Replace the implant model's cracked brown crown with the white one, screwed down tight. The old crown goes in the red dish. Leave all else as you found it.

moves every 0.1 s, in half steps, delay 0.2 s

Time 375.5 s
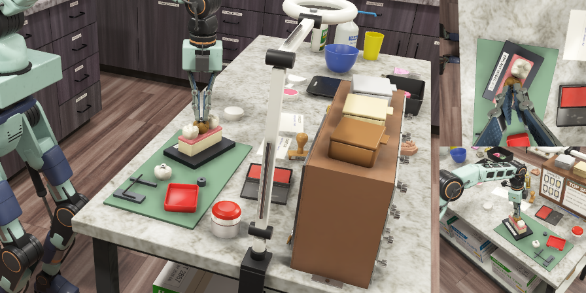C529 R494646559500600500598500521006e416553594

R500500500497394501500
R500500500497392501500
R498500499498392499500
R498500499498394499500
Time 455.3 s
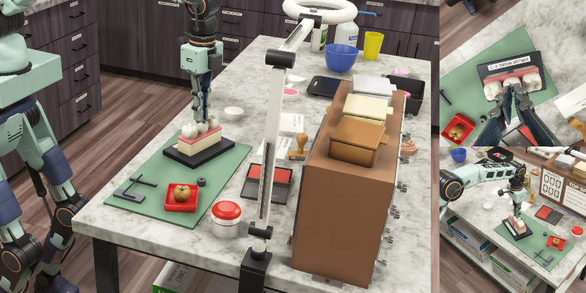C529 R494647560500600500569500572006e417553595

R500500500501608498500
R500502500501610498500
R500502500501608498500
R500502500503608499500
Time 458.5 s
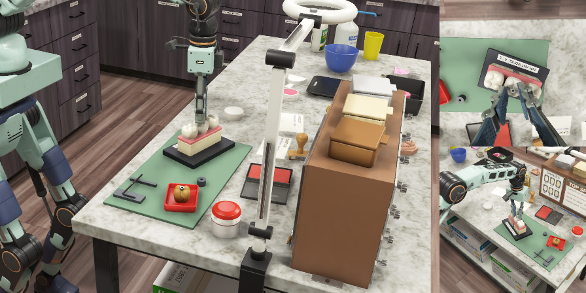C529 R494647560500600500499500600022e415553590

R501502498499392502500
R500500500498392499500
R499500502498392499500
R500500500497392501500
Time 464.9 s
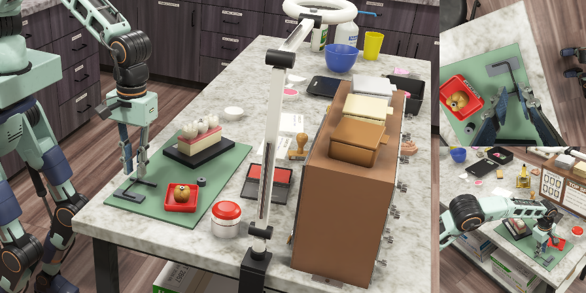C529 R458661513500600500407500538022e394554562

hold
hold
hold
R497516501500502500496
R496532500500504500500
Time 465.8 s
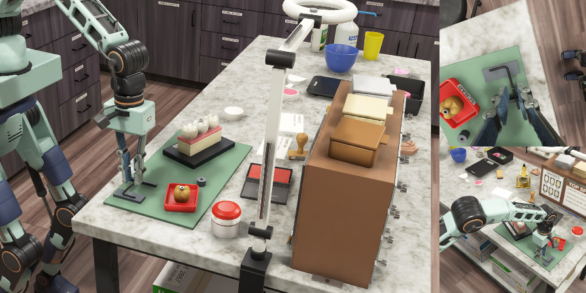C529 R457667513500600500407500538018e394556561

R500500500
R500500500500500500481
hold
hold
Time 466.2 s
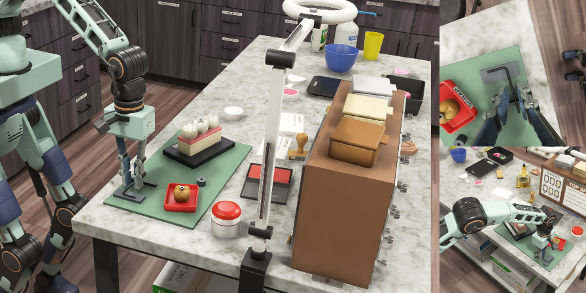C529 R457669513500600500407500538018e395557560

hold
hold
hold
hold
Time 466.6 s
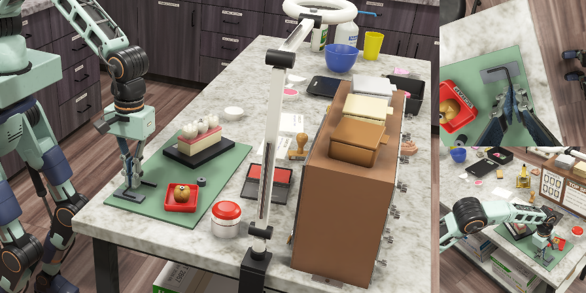C529 R457669513500600500407500538003e395557560

hold
R500478500
R501454503503502499500
R510428508509510495500
R519418516519522490500
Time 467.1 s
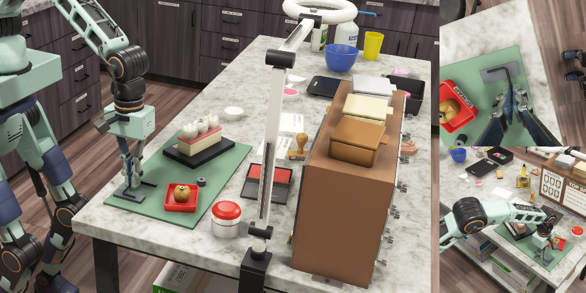C529 R457668513500600500407500538003e395556561

R534434529534540486500
R546460540546552482500
R555474546554556483500
R555476546557556486500
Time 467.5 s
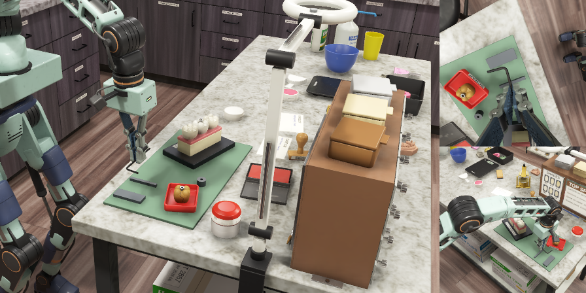C529 R462651518510598516418499557003e391555559

R554476543559554491500
R554476543564550496500
R553476545567546499500
R555474546568544503500
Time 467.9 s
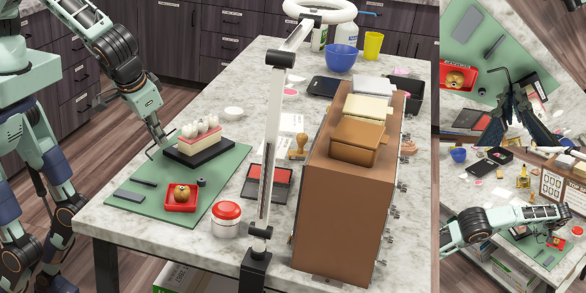C529 R474645528530583547447474580003e391566551

R553474545571540507500
R552474542572534509500
R554474543575528513500
R554472543576524515500
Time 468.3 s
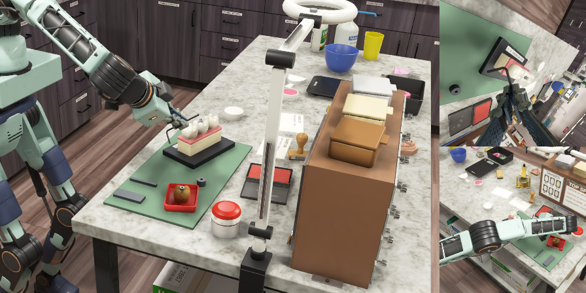C529 R484640536543559568471438573003e392575547

R553474545575518517500
R550478542573514516500
R540502533559508513500
R526526521541504510500
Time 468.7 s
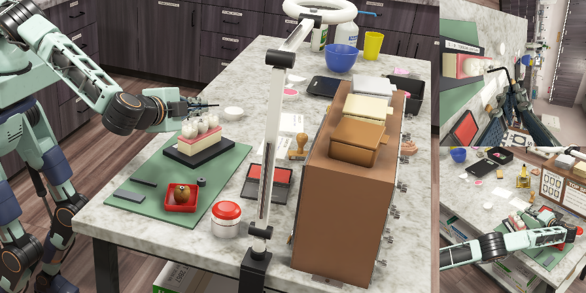C529 R497633547552518583493404526003e398596544

R515540510522502504500
R507538505
R499524502
R498510499
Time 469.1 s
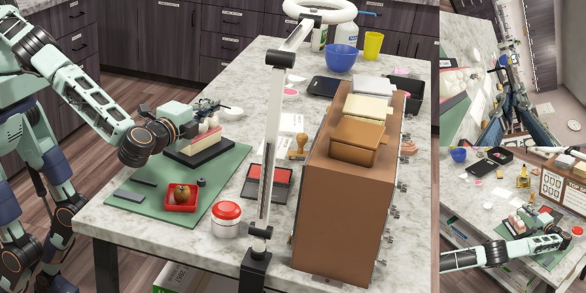C529 R502639551554500584500400500003e401608545

hold
hold
hold
R500500500
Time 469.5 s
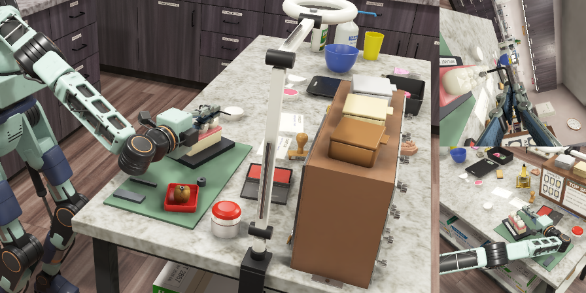C529 R502641551554500584500400500003e401609545

R501502498
R501506498
R501508498
R500508500
R500508500
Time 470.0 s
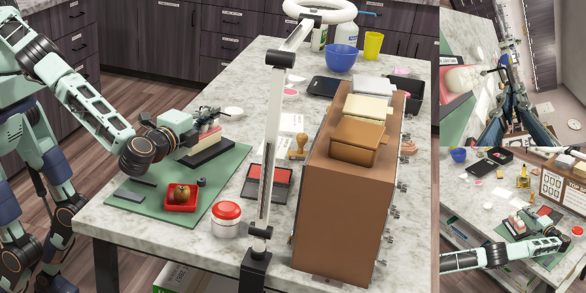C529 R502642550554500584500400500003e402611545

R500500500
hold
hold
hold
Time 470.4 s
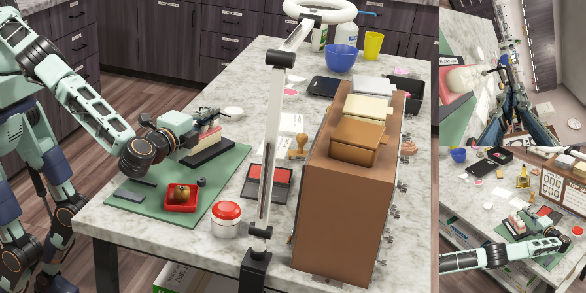C529 R502642550554500584500400500003e402611545

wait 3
R502502501
hold
R501502503
R503502503
hold
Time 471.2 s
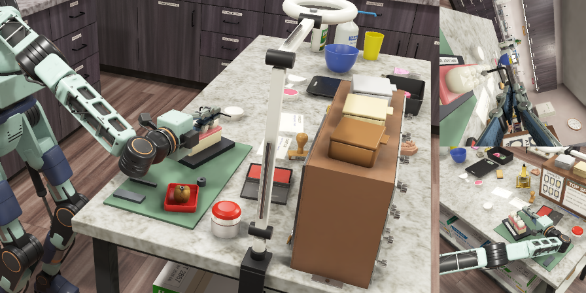C529 R502642550554500584500400500003e402611545

hold
R498504499
hold
hold
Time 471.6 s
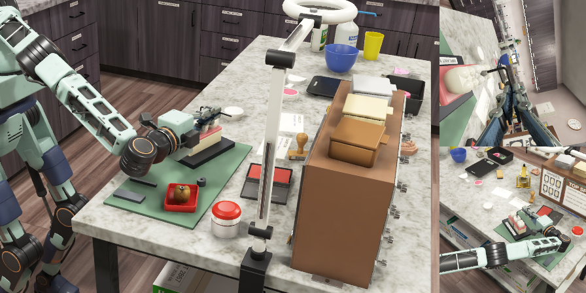C529 R502642551554500584500400500003e402611545

hold
R499504497498504499500
R498504495498512499500
R493504491498522499500
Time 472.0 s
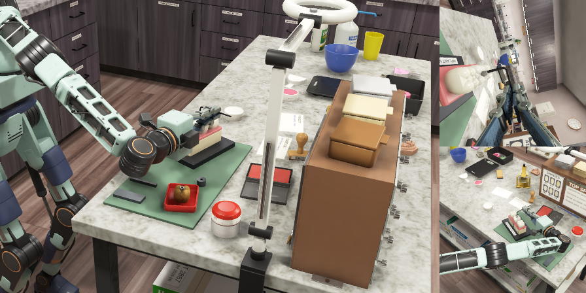C529 R502642551555499583500400499003e401609545

R489504489498530499500
R485504490497534501500
R485504490497534501500
R485506490497534501500
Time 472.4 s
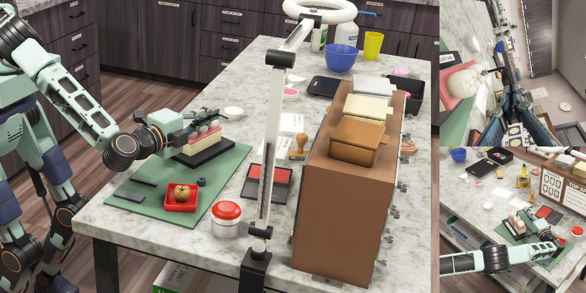C529 R501642550569499572499400499003e391598540

R484506491497536501500
R484506491498536499500
R483506493500534500500
R485504494499534502500
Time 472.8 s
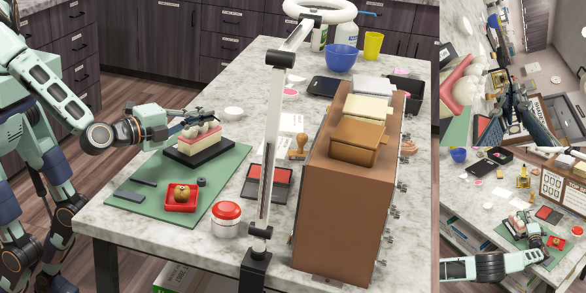C529 R497642548586499551499400500003e375586536

R484504496497534501500
R484502496498534499500
R484502498500534500500
R486504499500532500500
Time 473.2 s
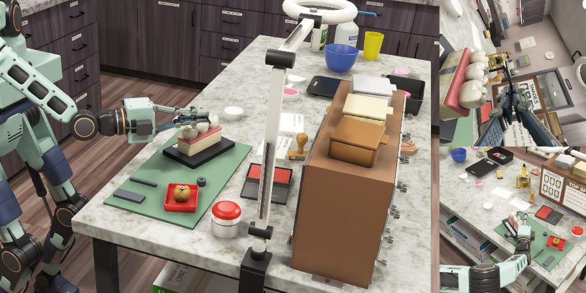C529 R494642548597499523499400500003e358586532

R486504499500526500500
R488506497500518500500
hold
hold
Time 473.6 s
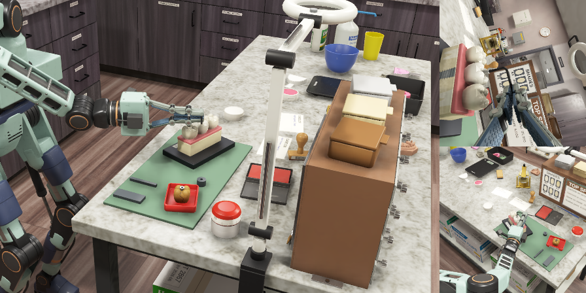C529 R492642548600499504499400500003e354588532

hold
R500504496497490501500e504496501
R502506494497482501500
R500506494499488502500
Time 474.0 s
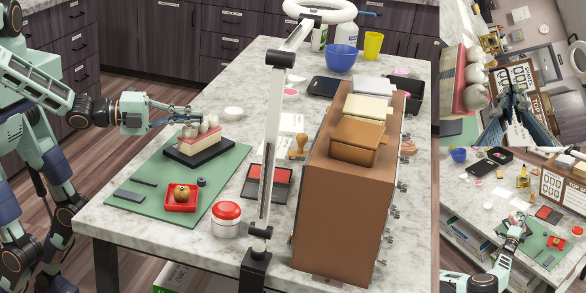C529 R492642548600499504499400499003e354588532

R500506496
hold
R500506496497500503500
hold
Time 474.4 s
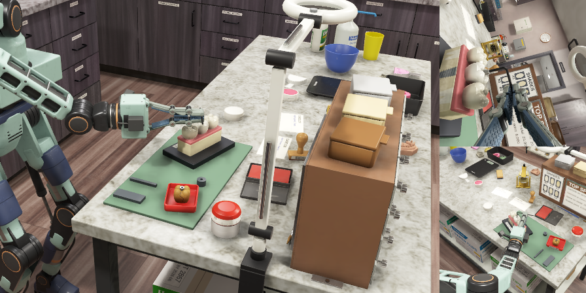C529 R492642548599499512499400499003e355588532

hold
R499498497
R501490498
R501488496498496499500
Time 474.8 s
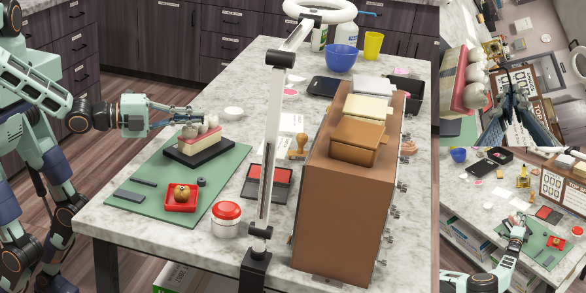C529 R492642548599499512499400500003e355587532

R503492497501494498500
R505500498501492498500
R504500500500490500500e503506499
hold
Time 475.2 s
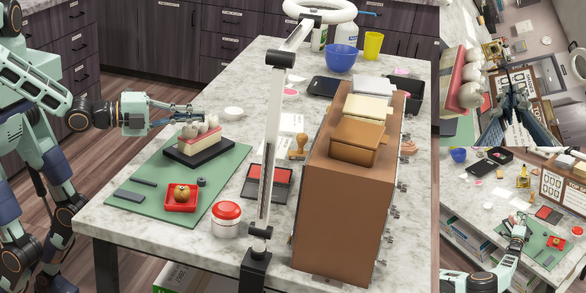C529 R493640548599499516499400500003e355586532

hold
hold
hold
Re524472510
R502500501e550444520
